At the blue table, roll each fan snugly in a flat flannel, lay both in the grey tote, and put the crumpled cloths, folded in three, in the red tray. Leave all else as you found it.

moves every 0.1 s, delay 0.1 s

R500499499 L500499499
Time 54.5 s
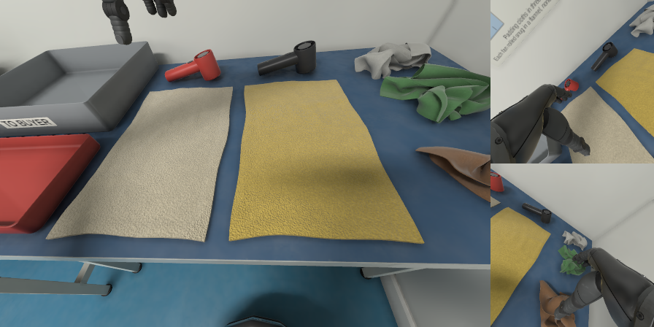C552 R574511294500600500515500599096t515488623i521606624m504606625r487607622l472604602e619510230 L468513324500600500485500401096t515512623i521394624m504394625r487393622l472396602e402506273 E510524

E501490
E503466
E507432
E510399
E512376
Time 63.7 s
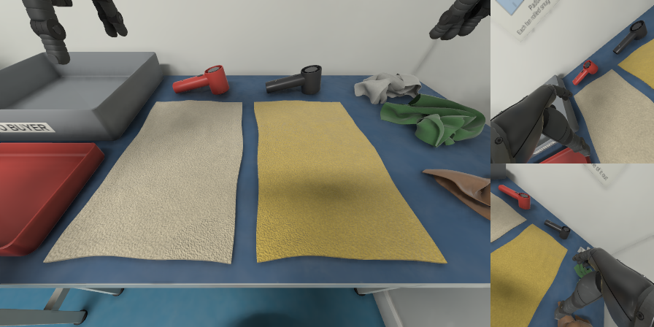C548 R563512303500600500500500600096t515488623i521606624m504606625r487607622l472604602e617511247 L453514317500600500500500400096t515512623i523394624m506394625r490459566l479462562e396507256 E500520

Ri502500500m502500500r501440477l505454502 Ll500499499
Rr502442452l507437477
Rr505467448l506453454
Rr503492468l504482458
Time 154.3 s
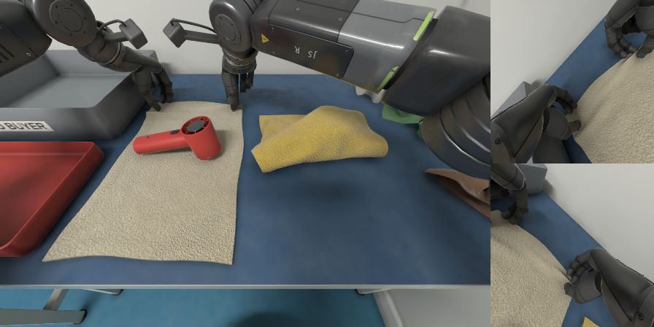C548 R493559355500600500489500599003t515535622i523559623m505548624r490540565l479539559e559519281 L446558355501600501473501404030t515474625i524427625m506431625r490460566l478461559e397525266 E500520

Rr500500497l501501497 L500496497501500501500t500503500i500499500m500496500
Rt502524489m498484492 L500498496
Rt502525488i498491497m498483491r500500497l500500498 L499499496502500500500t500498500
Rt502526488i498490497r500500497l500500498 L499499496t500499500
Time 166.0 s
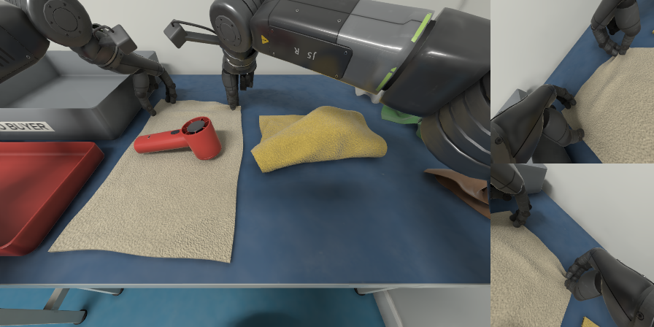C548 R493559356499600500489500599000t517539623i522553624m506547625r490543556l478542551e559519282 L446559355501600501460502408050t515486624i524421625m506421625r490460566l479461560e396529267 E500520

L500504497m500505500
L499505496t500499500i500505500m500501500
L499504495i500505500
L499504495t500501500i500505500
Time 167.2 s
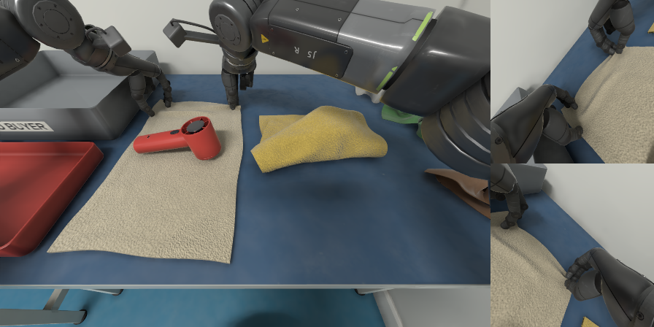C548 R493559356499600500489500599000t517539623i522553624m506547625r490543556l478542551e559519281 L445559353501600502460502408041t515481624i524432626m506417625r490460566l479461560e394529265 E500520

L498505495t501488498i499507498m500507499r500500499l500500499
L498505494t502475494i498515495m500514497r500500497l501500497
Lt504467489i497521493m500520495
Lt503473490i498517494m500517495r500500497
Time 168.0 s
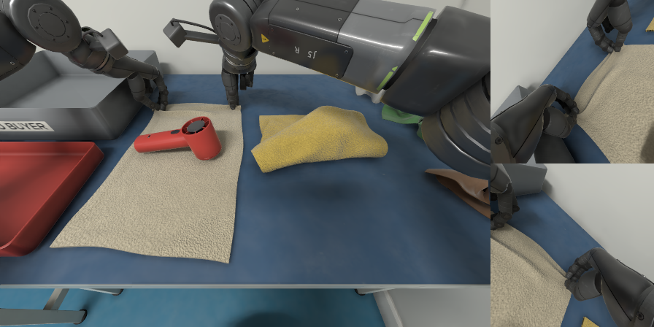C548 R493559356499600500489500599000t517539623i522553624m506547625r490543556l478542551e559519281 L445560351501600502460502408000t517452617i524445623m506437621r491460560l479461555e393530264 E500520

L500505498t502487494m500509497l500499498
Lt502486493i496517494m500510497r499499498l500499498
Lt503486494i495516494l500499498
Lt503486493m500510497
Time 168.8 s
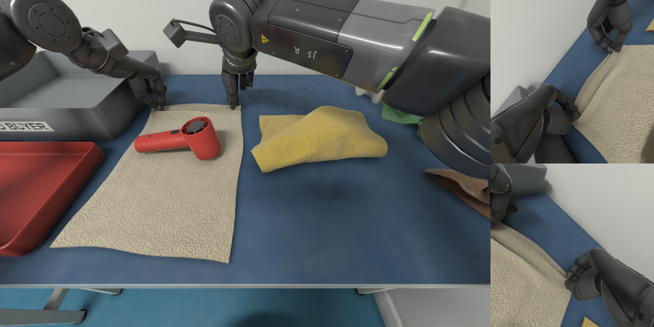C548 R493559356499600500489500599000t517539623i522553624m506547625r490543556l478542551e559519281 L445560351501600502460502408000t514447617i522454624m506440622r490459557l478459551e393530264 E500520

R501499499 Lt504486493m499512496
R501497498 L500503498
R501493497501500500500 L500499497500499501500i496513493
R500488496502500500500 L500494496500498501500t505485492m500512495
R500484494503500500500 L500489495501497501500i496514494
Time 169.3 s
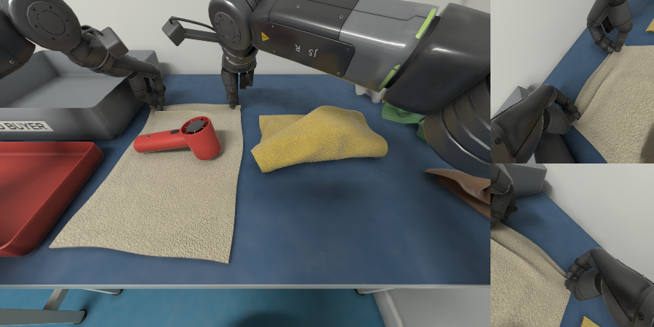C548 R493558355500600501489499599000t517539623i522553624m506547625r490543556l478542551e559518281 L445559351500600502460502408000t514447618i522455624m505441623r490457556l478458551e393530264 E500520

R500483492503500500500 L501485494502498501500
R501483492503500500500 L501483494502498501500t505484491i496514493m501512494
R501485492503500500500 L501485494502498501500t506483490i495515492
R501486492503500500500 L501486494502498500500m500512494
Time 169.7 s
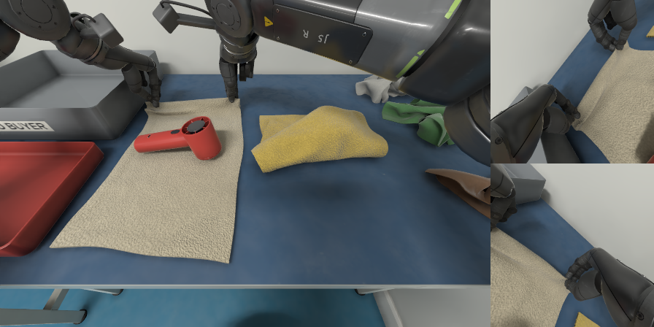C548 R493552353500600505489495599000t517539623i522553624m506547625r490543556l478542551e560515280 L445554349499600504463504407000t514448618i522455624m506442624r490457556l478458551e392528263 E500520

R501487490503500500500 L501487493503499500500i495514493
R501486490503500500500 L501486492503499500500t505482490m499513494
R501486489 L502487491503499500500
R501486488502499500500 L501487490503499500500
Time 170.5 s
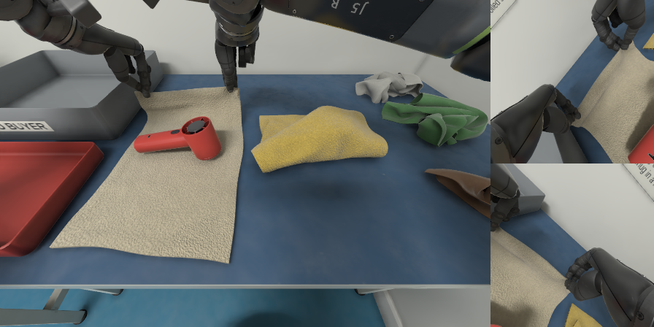C548 R493542346500599513488488598000t517539623i522553624m506547625r490543556l478542551e565508276 L445545343499599512466511407000t513448619i523456624m505442624r490457556l478458551e389525259 E500520

L501496496
hold
R501499499
hold
hold
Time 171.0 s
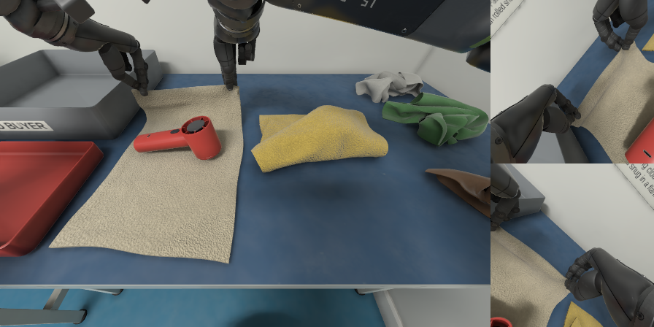C548 R493541344500599514488486598000t517539623i522553624m506547625r490543556l478542551e566507275 L445544342499599513467512407000t513448619i523456624m505442624r490457556l478458551e388524257 E500520

R501496496 L501496496
R501493493501499500500 L501492492501500500500
R501488488502499500500 L501487487502500500500
R501486485502499500500 L501484484503500500500
R501485482503498500500 L500485483503500500500
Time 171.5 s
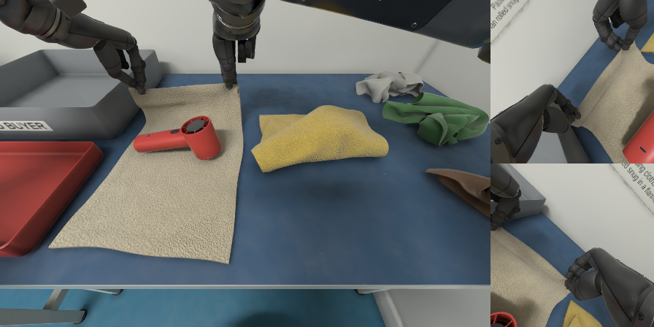C548 R493539342500599515487485598000t517539623i522553624m506547625r490543556l478542551e567506275 L445541340499599514467513407000t513448619i523456624m505442624r490457556l478458551e387523255 E500520

R501487482503498500500 L500487483503500500500
R501490482503498500500 L501490484503501500500
R501492482503498499500 L501492484503501500500t505481490
R501496481503498499500 L501495483503500500500
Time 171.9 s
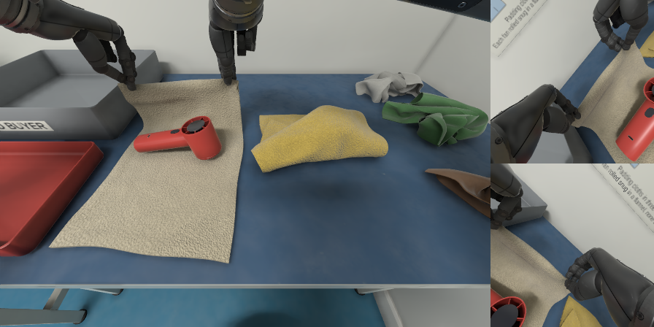C548 R493534336500598519485481597000t517539623i522553624m506547625r490543556l478542551e570503272 L445537334500598519466518407000t513448619i523456624m505442624r490457556l478458551e384523252 E500520

R501498480503498499500 L500498483503500500500
R502499479503498500500 L501500483504501500500m500513493
R501499479503497500500 L500501483504501500500
R501499479504497499500 L501501483504501500500e491504488
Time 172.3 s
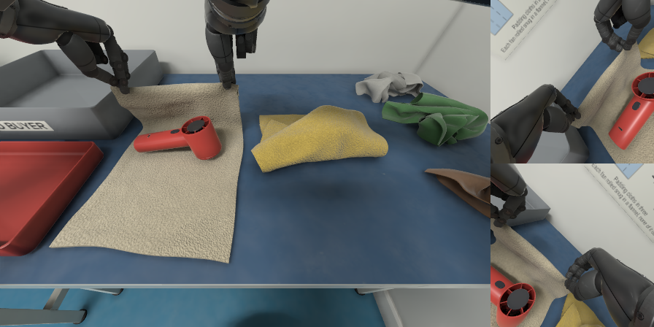C548 R493533329500597523482477596000t517539623i522553624m506547625r490543556l478542551e574501270 L445536328500597523466522409000t513448619i523456624m505442624r490457556l478458551e380524248 E500520

R501499478504497499500 L500501483504501500500t506481489e492501487
R501499478504497499500e508504501 L500501484503502501500e492503488
R502498479503497500500i499487494e507506502 L501502484503502501500
R502501481502498499500e505505502 L501504485
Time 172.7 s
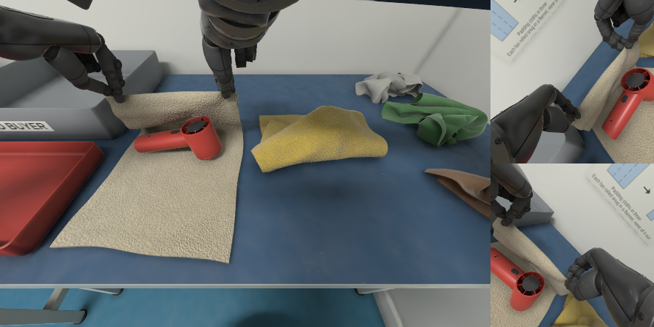C548 R493533321500596529478472593000t517539623i522554624m506547625r490543556l478542551e577500269 L445537322500596529464527411000t513448619i523456624m505442624r490457556l478458551e377525243 E500520

R501501482502498499500t502529485 L501505485502501500500
R501502481 L500504485502501500500
R501505481502499500500e503506503 L500507485502501501500
R502510483502499500500e502513508 L501510486502501501500
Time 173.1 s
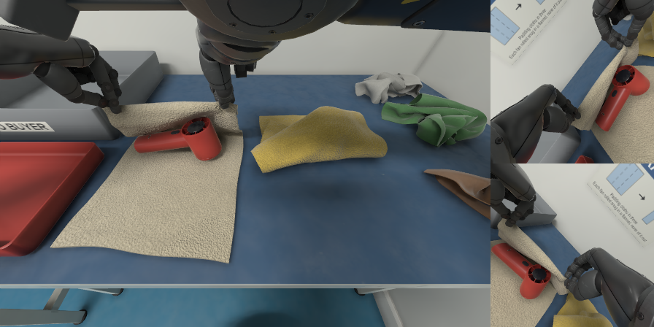C548 R493534315500595531475470592000t518540623i524553624m506547625r490543556l478542551e579500269 L445539317500595532463529412000t513448619i523456624m505442624r490457556l478458551e374528239 E500520

R501513485e502513508 L501512487
R501515485501499500500 L501512487501502500500
R501515485 L500513487
R501513488 L500511489
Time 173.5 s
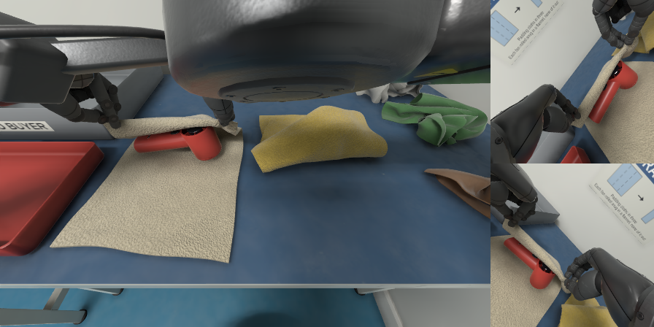C548 R493538308499594533474468591000t518540623i524553624m506547625r490543556l478542551e580504270 L445543312500594533461531413000t513448619i523456624m505442624r490457556l478458551e372530235 E500520

R501510491 L501509492500501501500
R501506495500500499500 L501505495
hold
hold
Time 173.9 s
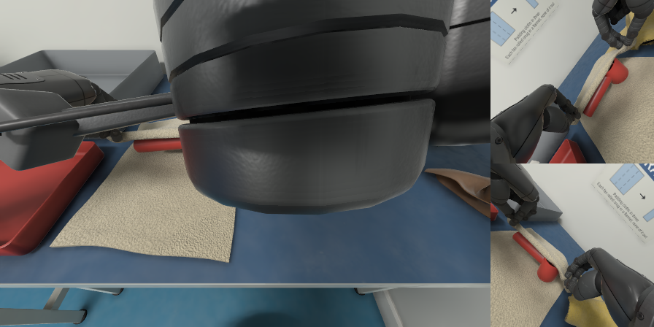C548 R493543305500594534474467591000t518540623i524553624m506547625r490543556l478542551e580504271 L445547309500594534459531414000t513448619i523456624m505442624r490457556l478458551e370533233 E500520

hold
R501501497 L501500498
R501502496 L501501496501499500500
R501504494 L501504493
R501505493 L502505491
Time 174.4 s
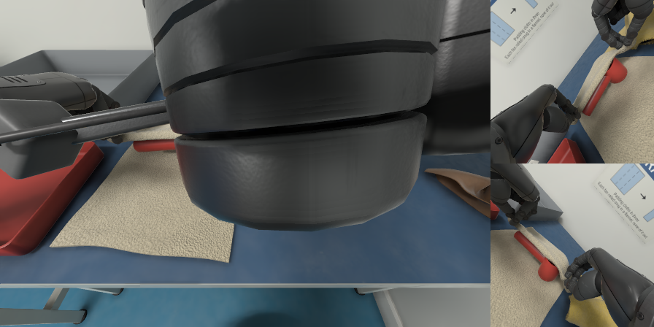C548 R493543305500594534473467591000t518540623i524553624m506547625r490543556l478542551e580504271 L445548308500594534459531414000t513448619i523456624m505442624r490457556l478458551e370533232 E500520

R500507494 L502507492
R500508496 L502507494
R500509497 L501508495
R500510498 L502507496
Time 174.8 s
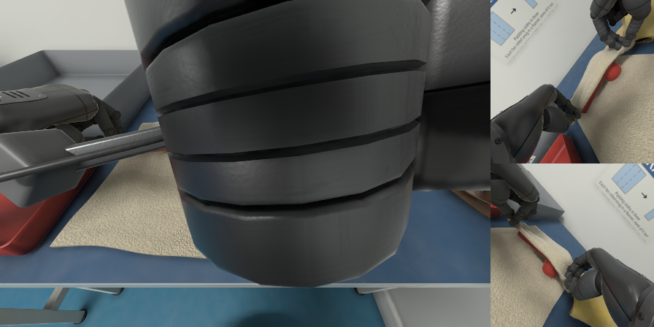C548 R493546303500594534473467591000t518540623i524553624m506547625r490543556l478542551e579505272 L445550306500594535460532414000t513448619i523456624m505442624r490457556l478458551e369534231 E500520

R500509498 L501506497
R500507499 L501504498
hold
hold
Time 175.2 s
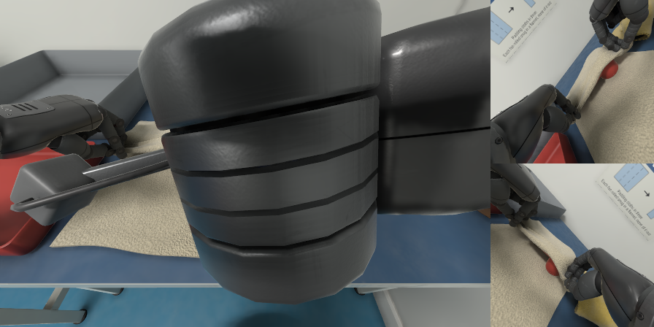C548 R493550302500594534474467591000t518540623i524553624m506547625r490543556l478542551e578506273 L446553305500594535460532414000t513448619i523456624m505442624r490457556l478458551e369535230 E500520

hold
hold
hold
hold
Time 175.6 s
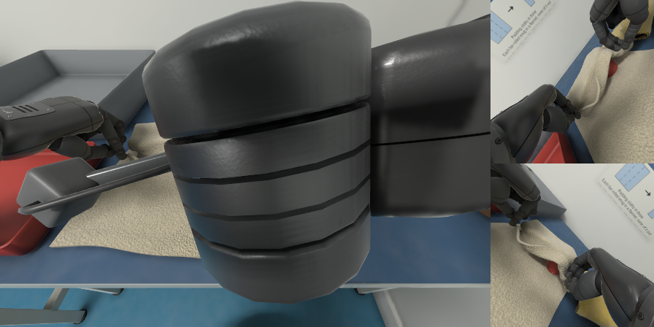C548 R493550302500594534473468591000t518540623i524553624m506547625r490543556l478542551e578506273 L445553305500594534460531414000t514447619i523456624m505445623r490457556l478458551e369535230 E500520

R501499499501500501500 L501499499
hold
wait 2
R501500499t500522490i497493497m498490493r500500501l500500501 L501499498t504489494i497507496m501506497r500501501l500500501
R501501498t498502498i499507500m500509499r501497503l501498503 L501499496t502511502i501491501m501492500r500501502l500501503
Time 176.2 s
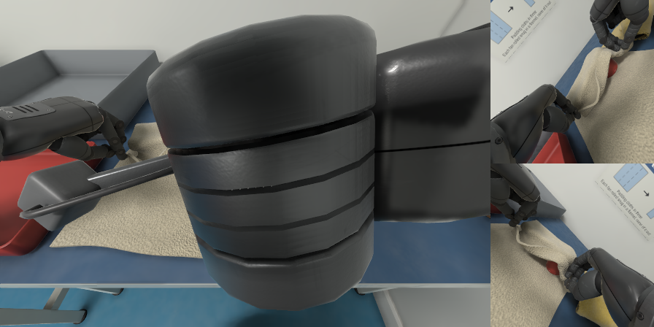C548 R493550302499594535474467590000t518540623i524553624m506547625r490543556l478542551e579507273 L446554305500594534460531414000t514447619i523456624m505445623r490457556l478458551e369535230 E500520

R501501497499499500500t497481502i500521502m500525501r501497506l501497505 L501498495t501532505i502472502m501481502r500502505l500501505
R501500496t496474502i502522501m499528500r500499505l500499504 L501498495499500500500t501537506i502469502m501480502r500502509l501502505
R501500495499499499500t496473502i501520501m499526500r500500504l500499503 L501498494m501484502
R500500495499499499500t499488500m499512499 L501498493498500500500i499489500l500500502
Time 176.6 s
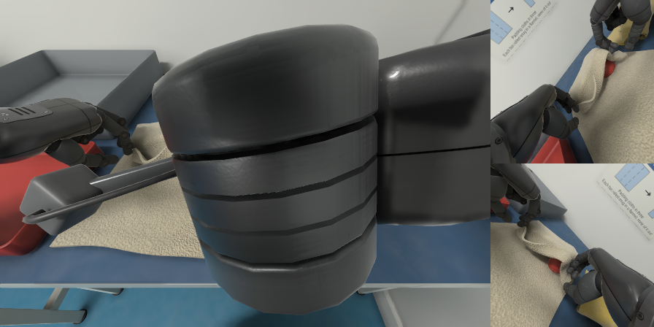C548 R493551302499594534473467591028t516526624i524571625m507568626r490540561l479539555e579507273 L446553303500594534460531414025t514471623i525433626m506429625r490459561l478460555e369535229 E500520

R500499494498499499500t500497500i499506500m500503500r500500502l500500502 L501498493t500505500l500500502
R500499494498498500500r500500502l501500502 L501498493498500500500
R500499493498498500500r500500502 L501498492498500500500
R500498493497496499500t500501500r500500502l501500502 L501497492497501501500l501500501
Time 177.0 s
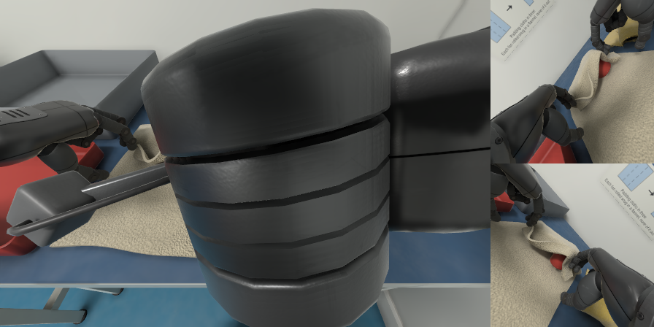C548 R493551300500595532471470591050t515514624i523581625m506579625r490540564l478539558e579507273 L446553301500595532460529413047t515484624i524422626m506421625r490460566l478460558e368535229 E500520

R500497492497494498500i501500500l500500501 L501497491497502501500
R500496491496491497500i501499500 L501496491496502501500
R500496489495489497500i500498500 L500495490495503501500
R500496488494488497500i500497500 L500494490494504501500l500501501
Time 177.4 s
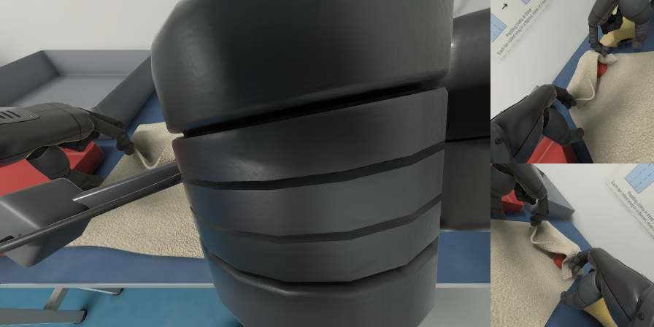C548 R492551297500596528464474590050t515515624i524581625m506578625r490540566l479539559e580507272 L446553298500596528458525413048t515485624i524422626m506421625r490460566l479460559e368535228 E500520

R500496487494488497500 L501494489494505501500
R499496486495487498500 L501494488494505501500
R498496485495487498500 L501493488494506501500
R498495484494486498500 L501493487494508501500
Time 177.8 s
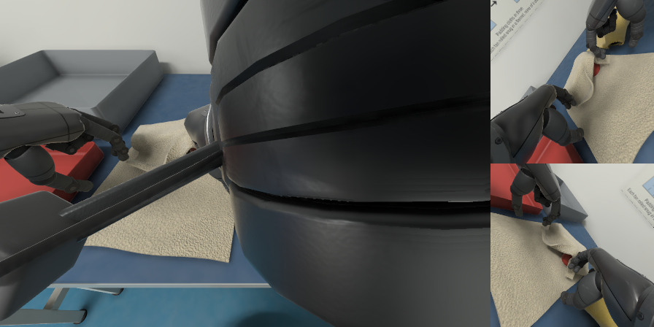C548 R492550292500598521449482584048t515515624i524578625m506578625r490540566l479539559e584508272 L446551294500598521453518414048t515485624i524422626m506421625r490460566l479461560e368534228 E500520

R498495483494486498500 L502493487494509501500
R497495482494485499500 L502493486494511501500
R496495480493484499500 L502493486493512501500
R495495480493483500500 L502493485493513500500
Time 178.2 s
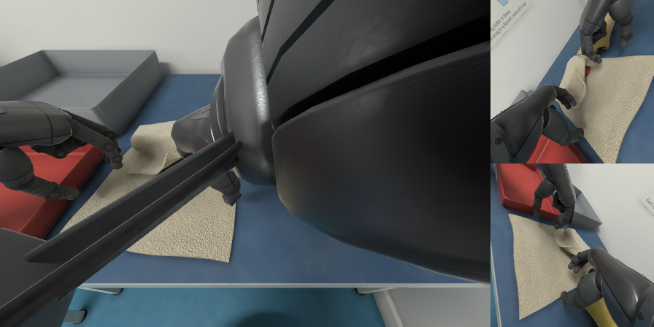C548 R491548285499599513433490574048t515515624i524578625m506578625r490540566l479539559e586510272 L446549289500599513443511419048t515485624i524422626m506421625r490460566l479461560e368534227 E500520

R495494479493483500500 L502493485493514500500
R496495482494486500500 L502494487494512500500
R498496486495489500500e500503501 L501495490496510501500
R499498492497494500500e499502501 L501496494
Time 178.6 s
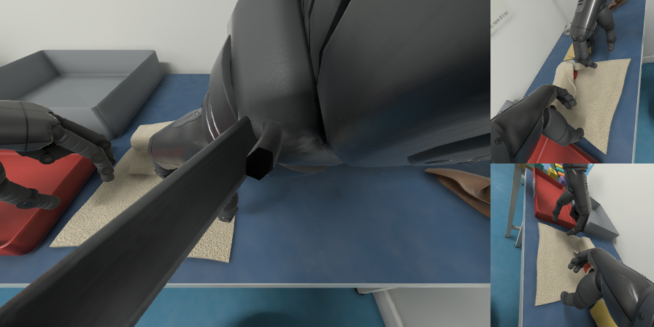C548 R488547278498600504419496558048t515515624i524578625m506578625r490540566l479539559e587513273 L446547283502600504430504429048t515485624i524422626m506421625r490460566l479461560e368533228 E500520

L501498497499502500500
hold
R501499499
hold
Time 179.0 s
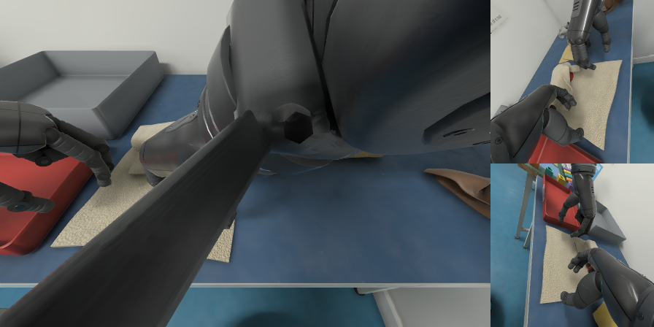C548 R488547276498600501416498554048t515515624i524578625m506578625r490540566l479539559e587514274 L446547282502600502426502433048t515485624i524422626m506421625r490460566l479461560e369533228 E500520

L501498499
hold
R501501499 L501500498
R501503498 L500503497500501501500
R500507496 L499507496
R500511495 L499510495
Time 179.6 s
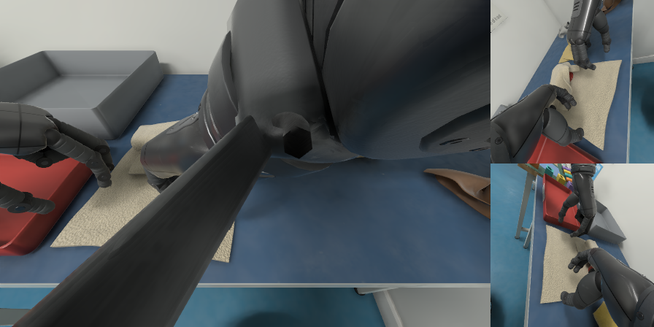C548 R488547276498600501416498554048t515515624i524578625m506578625r490540566l479539559e587514274 L446547281501600501426502433048t515485624i524422626m506421625r490460566l479461560e368534228 E500520

R500514494 L499513493500501500500
R500514494 L499513493
R500513494 L498514493500502500500
R500514494 L498514493
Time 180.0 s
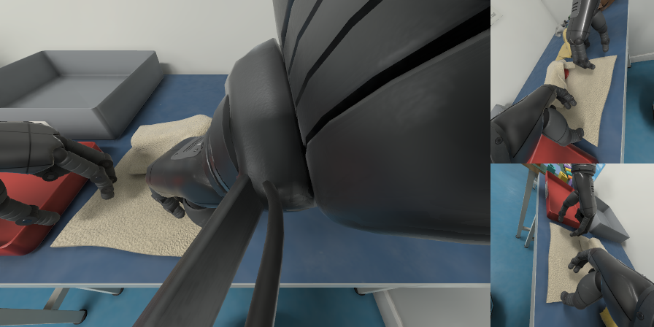C548 R488552274498600501416498554048t515515624i524578625m506578625r490540566l479539559e587516275 L446552279501600501425502434048t515485624i524422626m506421625r490460566l479461560e367536225 E500520

R500513495 L499512494
R500510496 L499509495500501500500
R500505497 L500505496
R500502498 L500502498
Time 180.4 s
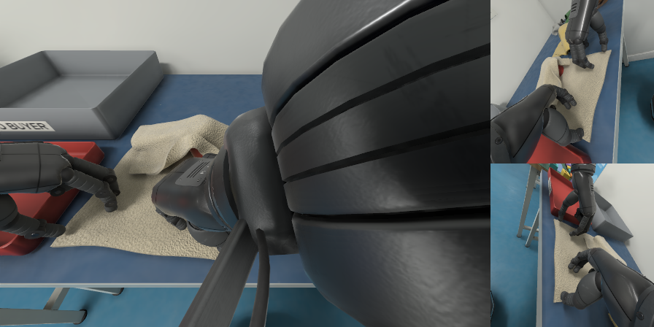C548 R487557272498600501416498554048t515515624i524578625m506578625r490540566l479539559e586518276 L445557278501600501424502435048t515485624i524422626m506421625r490460566l479461560e366539221 E500520

hold
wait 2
L501499499
R501501499 L501500499
R501502499 L501502499
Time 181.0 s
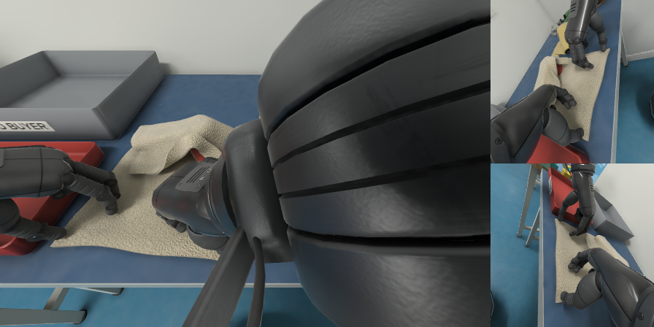C548 R487558272498600501416498554048t515515624i524578625m506578625r490540566l479539559e586518276 L445558277501600501424501435048t515485624i524422626m506421625r490460566l479461560e366539221 E500520

R501503499 L501503499
R501503499 L501503499
R501504499 L501502499
R501504500 L501503499i500499500
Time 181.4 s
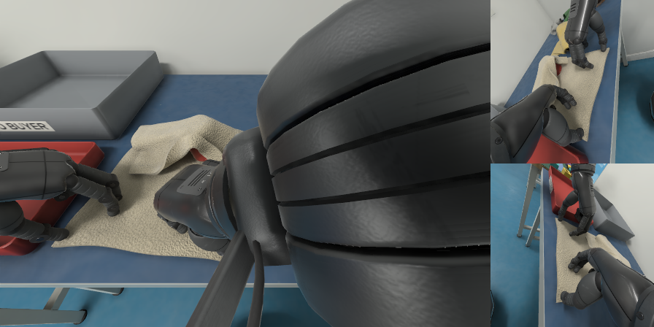C548 R487559272498600501416498554048t515515624i524578625m506578625r490540566l479539559e586519276 L445559277501600501424502435048t515485624i524422626m506421625r490460566l479461560e366539220 E500520

Rt501500500
hold
Lt501500500i500499499
R501503499
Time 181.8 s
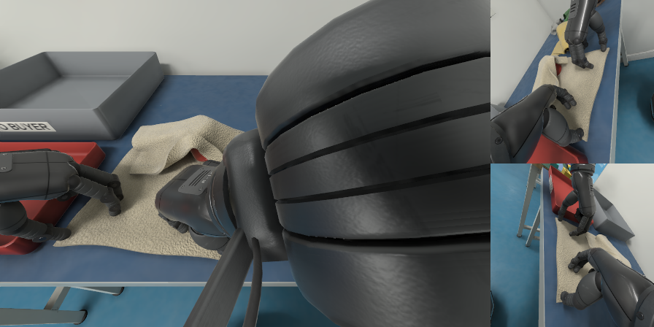C548 R487560273498600501416498554048t515515624i524578625m507578625r490540566l479539559e586519277 L445560278501600501424502435048t514485624i524422625m506421625r490460566l479461560e366540221 E500520

Lt501499500
Li500499500m500501500
hold
Rt500505500i500495500m500496500 Lt501495500i500504500m500505500
R500502500 L502501500
R499501501i500495500m500495500 Li500504501
R498501501t500501500i500495500m500495500 L503501501t501499500i500504501m500505500
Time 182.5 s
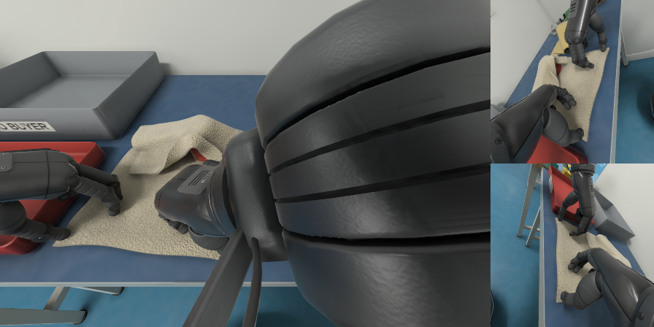C548 R487560272498600501416498554046t515515624i524575625m507577625r490540566l479539559e586519277 L445560278501600501424501435047t514485624i524424625m506423625r490460566l479461560e366540221 E500520

R498502501t500501500i500495500m500495500 L503501501i500504500m500505500
R498502501i500495500m500495500 L503501501i500506500m500505500
R498501501t500502500i500494500m500495500 L503501501t500498500i500505500m500505500
R498501501t500502500i500494500m500495500 L503501501t500498500i500505500m500505500
